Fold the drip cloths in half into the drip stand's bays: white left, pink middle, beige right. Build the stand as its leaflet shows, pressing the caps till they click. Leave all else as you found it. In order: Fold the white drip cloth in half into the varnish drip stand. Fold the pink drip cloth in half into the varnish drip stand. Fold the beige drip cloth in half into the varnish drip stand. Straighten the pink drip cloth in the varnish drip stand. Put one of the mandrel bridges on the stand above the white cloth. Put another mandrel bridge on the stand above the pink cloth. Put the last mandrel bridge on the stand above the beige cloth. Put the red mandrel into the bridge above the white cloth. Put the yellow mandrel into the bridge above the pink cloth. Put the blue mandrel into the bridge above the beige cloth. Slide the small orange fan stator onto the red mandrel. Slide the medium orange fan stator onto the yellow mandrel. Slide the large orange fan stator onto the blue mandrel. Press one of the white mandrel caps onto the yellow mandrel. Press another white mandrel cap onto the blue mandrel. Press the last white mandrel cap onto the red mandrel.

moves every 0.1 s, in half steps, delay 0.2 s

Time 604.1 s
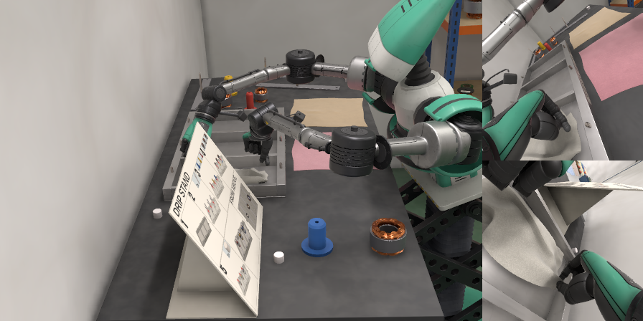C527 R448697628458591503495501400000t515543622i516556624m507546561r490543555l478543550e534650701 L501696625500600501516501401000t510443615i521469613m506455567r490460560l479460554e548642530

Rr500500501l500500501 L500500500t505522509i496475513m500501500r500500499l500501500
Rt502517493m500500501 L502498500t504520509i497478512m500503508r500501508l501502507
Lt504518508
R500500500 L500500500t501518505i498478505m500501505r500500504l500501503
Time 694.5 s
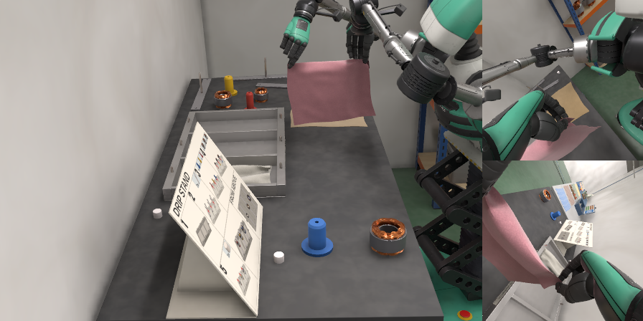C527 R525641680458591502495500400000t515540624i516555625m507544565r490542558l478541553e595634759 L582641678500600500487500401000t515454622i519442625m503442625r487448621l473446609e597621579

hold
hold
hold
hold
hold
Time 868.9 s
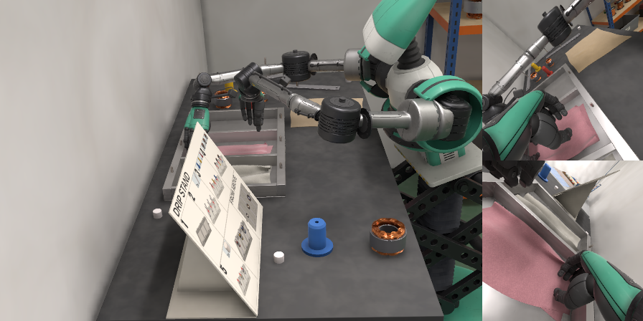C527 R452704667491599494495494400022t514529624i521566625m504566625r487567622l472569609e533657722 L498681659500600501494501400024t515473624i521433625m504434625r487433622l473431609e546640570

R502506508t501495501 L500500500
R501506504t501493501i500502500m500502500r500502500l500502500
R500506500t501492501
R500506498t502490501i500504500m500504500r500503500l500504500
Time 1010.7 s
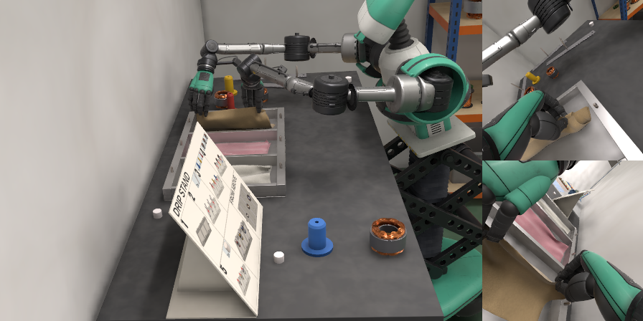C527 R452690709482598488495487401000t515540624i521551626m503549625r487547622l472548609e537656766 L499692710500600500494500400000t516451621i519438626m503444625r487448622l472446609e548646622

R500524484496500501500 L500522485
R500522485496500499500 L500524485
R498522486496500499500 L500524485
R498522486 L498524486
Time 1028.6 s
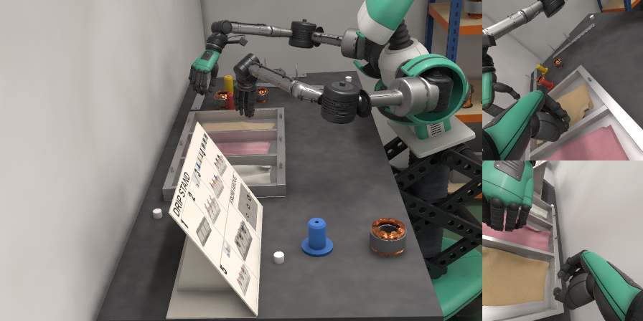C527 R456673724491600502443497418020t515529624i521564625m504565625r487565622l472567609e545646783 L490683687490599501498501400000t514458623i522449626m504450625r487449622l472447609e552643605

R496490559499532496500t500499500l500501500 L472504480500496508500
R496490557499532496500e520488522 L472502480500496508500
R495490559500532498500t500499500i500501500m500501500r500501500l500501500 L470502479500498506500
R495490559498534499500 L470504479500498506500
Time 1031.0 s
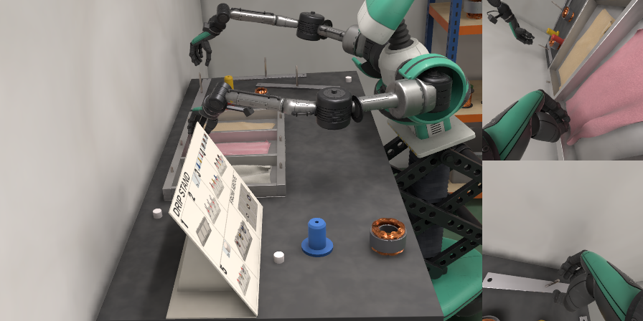C527 R445674802500600500413500549029t515525624i521569625m504569625r487569622l472571609e550642788 L451695666458591496511501401000t514458623i522449626m504450625r487449622l472447609e549652615

hold
L501498498
hold
hold
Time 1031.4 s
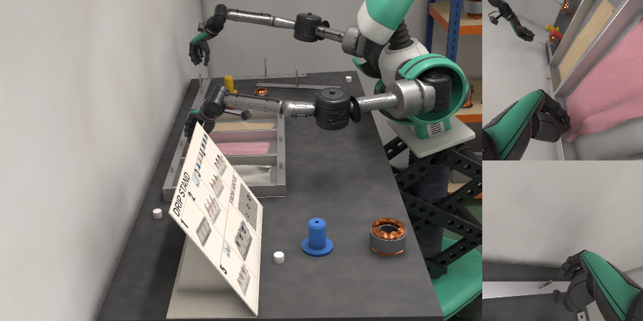C527 R444675805500600500416500554029t515525624i521569625m504569625r487569622l472571609e549642786 L450696665457590496511501401000t514458623i522449626m504450625r487449622l472447609e549653616

hold
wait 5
R498502500 L500502500
R494504501 L500506500
R492508500 L500512500
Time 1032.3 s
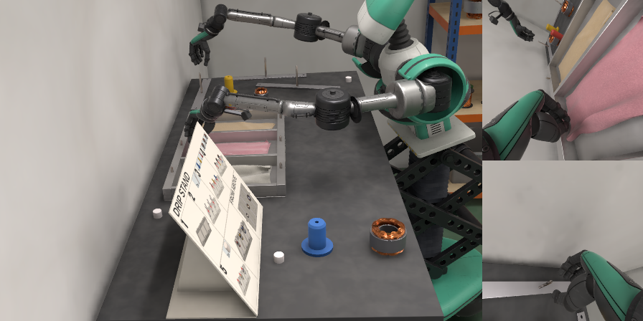C527 R444675805500600500416500554029t515525624i521569625m504569625r487569622l472571609e549642786 L450696665457590496511501401000t514458623i522449626m504450625r487449622l472447609e549653616

R492512500 L500514498
R492514500 L499514496
R492512502 L499512494499500502500
R496514501 L500510492
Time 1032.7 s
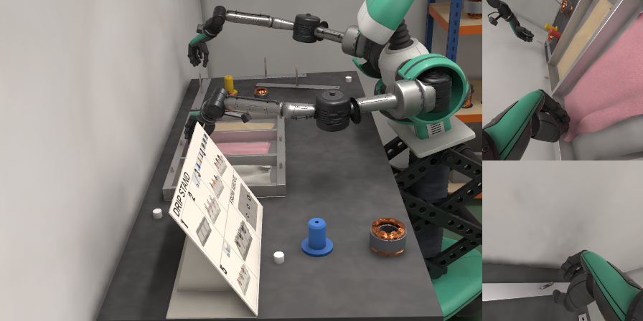C527 R442677805500600500416500554029t515525624i521569625m504569625r487569622l472571609e547643784 L449699665457590496511501401000t514458623i522449626m504450625r487449622l472447609e549654616

R498514500 L499510490
R500514500 L499508490t501497500i499504499r500504500l500502500
R500514500500500502500 L499506488t502493498i499506498m500501499l500504500
R500514500 L500504484t502492498i499507498
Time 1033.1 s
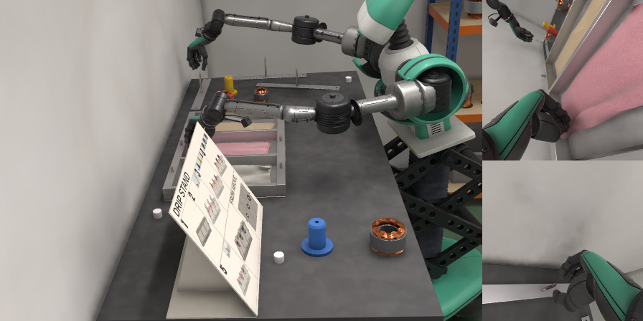C527 R441680805500600500416500554029t515525624i521569625m504569625r487569622l472571609e546644783 L449701663456590495511500401000t514458623i522449626m504450625r487449622l472447609e549655615

R500514502 L500504484
R502514500 L500504484
R502516500 L500504484
R500516500 L500504485
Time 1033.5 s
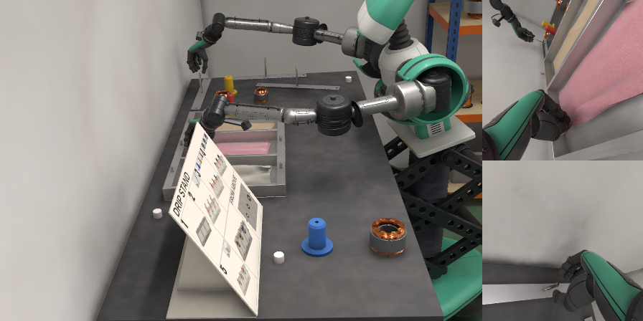C527 R441683805499600500416499554029t515525624i521569625m504569625r487569622l472571609e547645785 L449702660456590495511500401000t514458624i521450625m504450624r487453622l472451609e549656614

R500514500 L499504488
R500512500 L499502488
R500508500 L500500492
L501500496
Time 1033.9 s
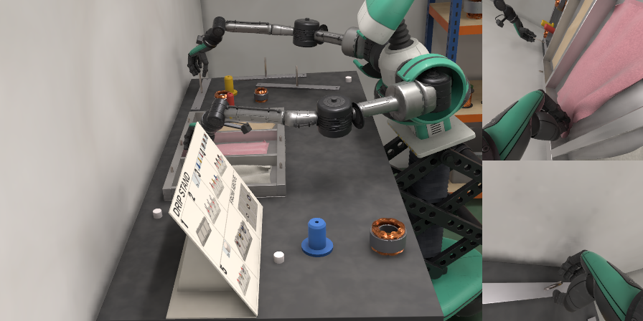C527 R441687805499600500416499554029t515525624i521569625m504569625r487569622l472571609e547647785 L449703657456590495511500401000t514458624i521451625m504450624r487453622l472451609e550657612

R502500500
hold
hold
hold
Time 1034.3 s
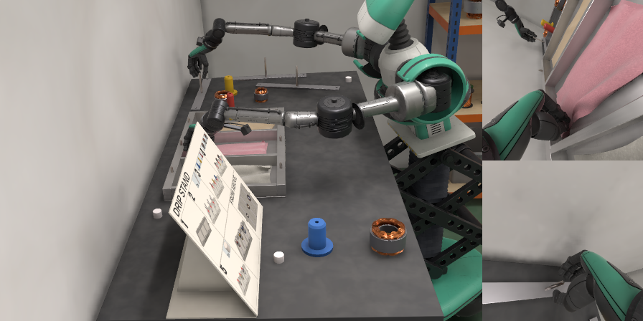C527 R441688805499600500416499554029t515525624i521569625m504569625r487569622l472571609e547647786 L449704656456590495511500401000t514458624i521451625m504450624r487453622l472451609e550657612

hold
L500500500
L500502500
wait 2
L502502500
hold
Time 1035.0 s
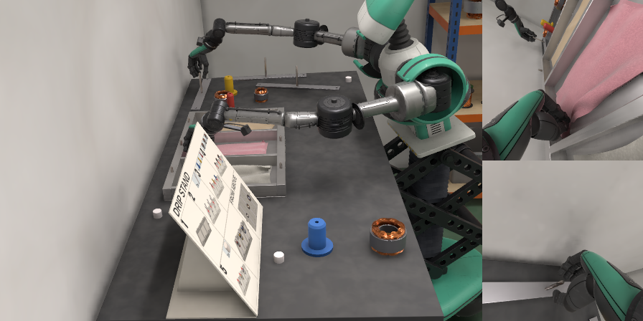C527 R441688805499600500416499554029t515525624i521569625m504569625r487569622l472571609e547647786 L448704656456590495511500401000t514458624i521451625m504450624r487453622l472451609e550657612

L500502500
hold
L500502500
hold
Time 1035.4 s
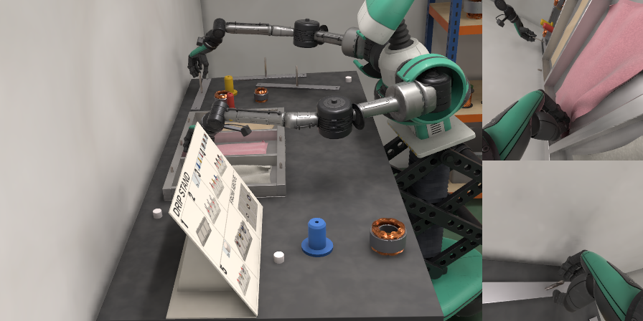C527 R441688805499600500416499554029t515525624i521569625m504569625r487569622l472571609e547647786 L449704656456590495511500401000t514458624i521451625m504450624r487453622l472451609e550657612

L502502500
L500504500
L500504500
L500500500
hold
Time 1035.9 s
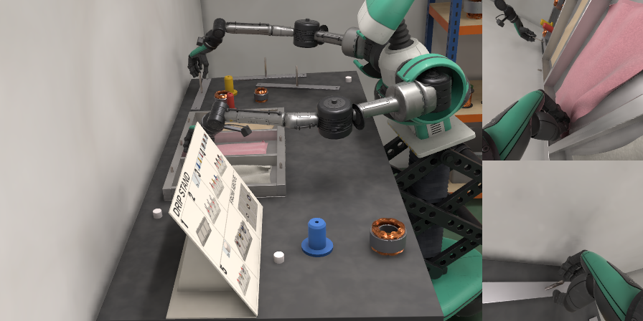C527 R441688805499600500416499554029t515525624i521569625m504569625r487569622l472571609e547647786 L449705656456589495511500401000t514458624i521451625m504450624r487453622l472451609e550658612

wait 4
Rm500499500r500499500l500499500 L500496500
Rt500501500 L502480501t503483493i499510496m501504498
Rt501509498i500496499m500497499r500497500l501497500 L505460503500498498500t504477489i498513494m501505497
Rt500503500i500497500m500497500 L516436498500492494500t503483493i498509496m500503498r500498500l500498500
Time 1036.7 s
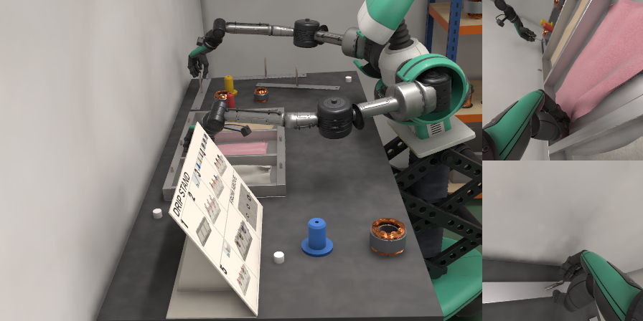C527 R441688805499600500416499554029t515525624i521569625m504569625r487569622l472571609e547647786 L449704656456590495511500401000t514458624i521451625m504450624r487453622l472451609e550657612

Rt500507499i500496500m500498500r500496500l500496500 L531424490503486489500t502496499i497501499m500499500r500495500l499495500
Rt499497502i500501501l500498500 L545424482503482487500t502509502i498488502m500493501r500492500l499490500
Rt500501501i500497500m500496500r500496500l500496500 L555434473502480485500t502506502i499494501m500497501r500494500l499495500e527458437
Ri500498500m500498500 L561444466504480484500t503511502i500489501m500493501r500491500l501493500e535460433
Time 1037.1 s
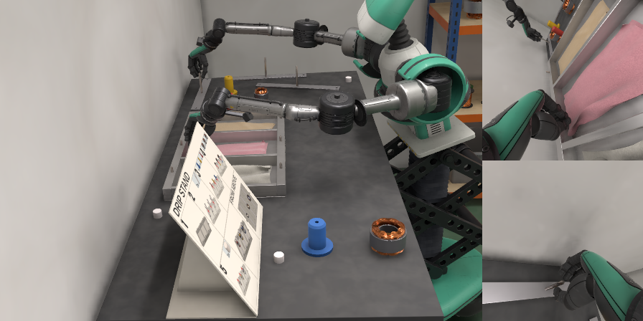C527 R441688806499600500416499554019t515531623i521565625m504566625r487565622l472567609e547647786 L453691655461592493518500402000t512455623i522451625m504448625r487450622l472447609e552650604

Rt501510497i499494498m500497499r500497500l500496500 L564450461506478484500t501504501i500497500m500498500r500497500l501497500
Rt500501500i500499500m500498500l500498500 L565454455507476486500t500508500i500493500m500494500r500493500l501493500
Rt500502501i500498501m500496501r500497500l500497500 L563458447507476488500t500502500i500499500m500499500r500499500l500498500
L559460441507478488500t500506500i500494500m500494500r500494500l500494500
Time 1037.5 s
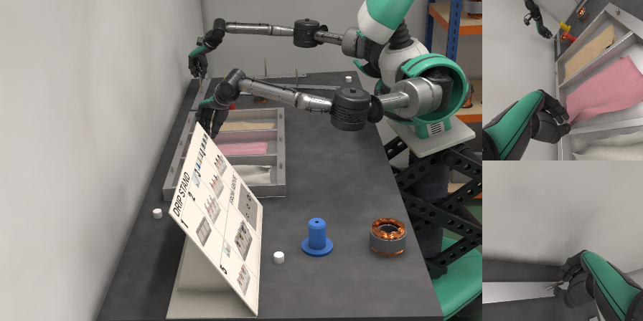C527 R441688805500600500416499554012t516535623i521561624m504563625r487561622l472563609e547647785 L467679647472596490534500406007t515464625i521442626m504442626r487442622l472440609e561643589

Rt500503500i500496500m500495500r500496500l500497500 L556462438507478488500t500501500i500499500m500499500r500499500l500499500
Rt500505499i500497499m500498499 L558466436505478488500t500506500i500494500m500494500r500493500l500494500
Rt501513496i500493498m500496498r500495500l500495500 L557470434506478490500t500501500i500499500m500499500r500499500l500499500e556488453
Rt500501500i500499500m500498500r500497500l500498500 L557474432506480490500t500506500i500494500m500494500r500494500l500494500e557492456
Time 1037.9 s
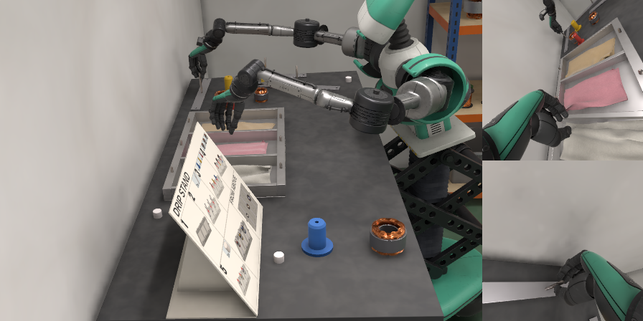C527 R441688805500600500416499554008t515535624i521559625m504558626r487558622l472560609e547647785 L480671635481598491550502413017t515469625i521437626m504437626r487437622l472435609e572640577

Rt499497501i500500501m500496501r500495500l500495500 L554474430507480488500t500501500i500499500m500499500r500499500l500499500e560498460
Ri500502501 L556478430507478488500t500506500i500494500m500494500r500494500l500494500e557498465
Rt500501500i499500500 L559482431505478488500t500501500i500499500m500499500r500499500l500499500
Rt502518494i499491497m500496498 L561486433506478490500t500506500i500494500m500494500r500494500l500494500
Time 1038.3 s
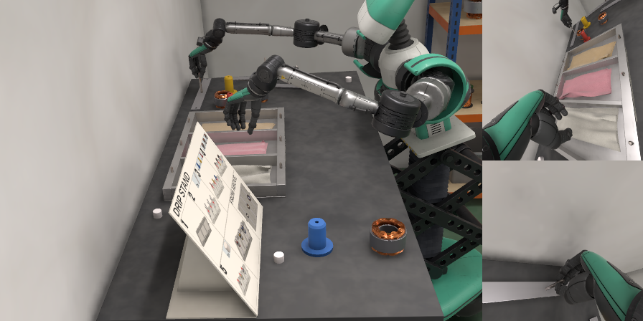C527 R441688805499600500416499554005t515536624i521558625m504554626r487553622l472555609e547647786 L492665620490599494563502423025t515473625i521433626m504433626r487432622l472430609e585639568

Rt504533485i499482493m501492495r500499500l500498500 L561490433504478493500t500501500i500499500m500499500r500499500l500499500
Rt504534482i499481492m501492495 L564492434503480495500t500506500i500494500m500494500r500494500l500494500
Rt504527484i499483492 L564492436503480497500t500501500i500499500m500499500r500499500l500499500
Rt503517491i500487494m500495498r500499500 L566492436501480498500t500506500i500494500m500494500r500495500l500494500
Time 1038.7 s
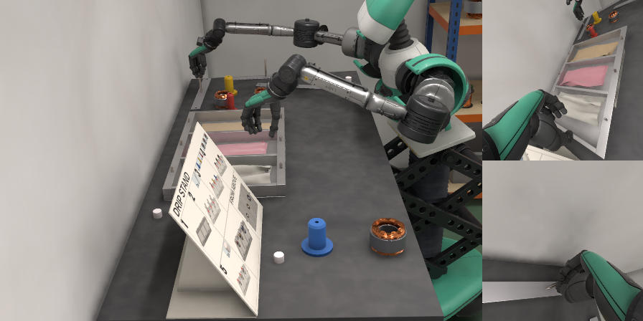C527 R441688805500600500416500554000t516544622i521555625m504551624r487551622l472553609e547647786 L504663607496600496574500433034t515477625i521428626m504428626r487427622l472426609e596641563

Rt503519489i501484493m501494497 L566492436501482498500t500501500i500499500m500499500r500500499l500499500
Rt503515492i500486494m500495498 L566494436501482498500t500506500i500494500m500494500r500494500l500495500
Rt503515492r500499500l501499500 L566496436503480497500t501501500i500499500m500499500r500499500l500499500
Rt502512494i497489495 L567496438503480497500t501507500i500494500m500495500r500494500l500494500
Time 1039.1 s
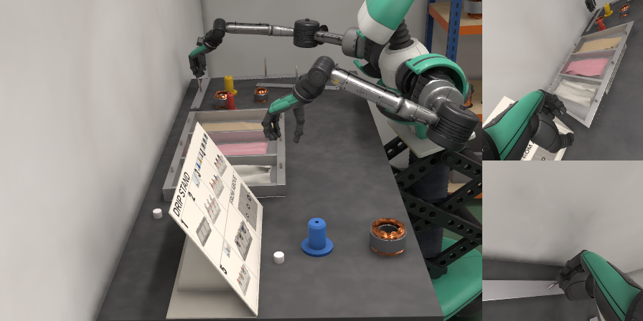C527 R441688805499600500416499554000t516551619i523554625m504550624r487550622l472552609e547647786 L520661592498600497584501446043t514482625i521424626m504424626r487424621l472421610e616646558

Rt502506498i498491497m501498499 L567496438501482498500t500502500i500499500m500499500r500499500l500499500
L567496438501482498500t500507500i500494500m500494500r500494500l500495500
Rt502508496i498489496m501497499 L565498440501482498500t500502500i500499500m500498500r500498500l500499500e555524506
Rt502513494i498487494m500496498 L554498451501484498500t500506500i500494500m500494500r500494500l500494499e545524505
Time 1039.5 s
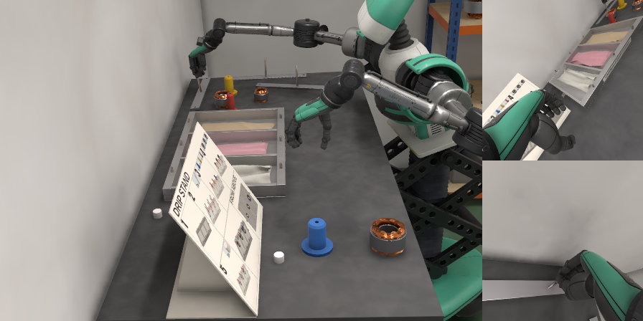C527 R441688805499600500416499554000t515551620i522555625m504550624r487549622l473551609e547647786 L534660578499600499591501459052t515487625i521420626m504420626r487419622l472417610e631650559

Rt503516491i497485493m500494497 L539500465501488498500t500507500i500493500m500493500r500493500l501497500
L520498482
Ri498485493r500499500l500499500 L507500494l500498500
Rt504517490i500483492 Ll500497499
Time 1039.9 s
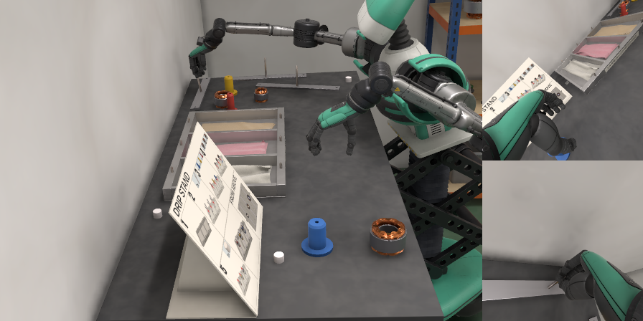C527 R441688805499600500416499554000t514551620i521555625m503550624r487549622l473551609e547647786 L544660568500600500595500469067t515494625i521412626m504412626r487412622l473411609e639654560

Rt505521488i500481492m502493497
Rt504515492i498485494m501495498
Rt502508496i496491496m501497498
Rt502505498i497492497m500497499r500501500l500501500
